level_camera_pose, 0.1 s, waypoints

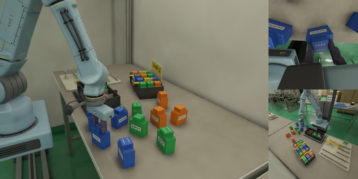R -130 374 581, 0 100 0, 71 0 -71, 35. Base. Camera 441, 0 38 93, 100 -1 0
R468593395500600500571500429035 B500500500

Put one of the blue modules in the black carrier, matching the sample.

R468584395500600500570500428027
